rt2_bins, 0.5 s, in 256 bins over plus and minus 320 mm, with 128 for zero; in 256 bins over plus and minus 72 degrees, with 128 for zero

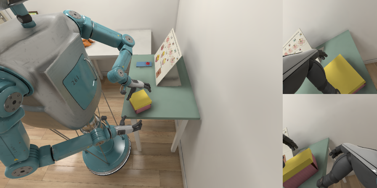R 331 -28 33, 23 88 -42, 96 -27 -5, 85, tips 15 -3 124, 21 97 125, 4 97 125. L 365 108 101, 3 -3 -100, -86 -50 -1, 96, tips 15 30 113, 22 -120 115, 4 -121 116. Base. Camera 456 -419 715, -10 66 -75, 100 8 -6

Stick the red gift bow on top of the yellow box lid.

0 128 128 128 128 128 128 29 128 128 128 128 128 128 128 128 128 128 128 135 128 128 128 0 128 128 129 128 128 129 128 128 128 128 128 128
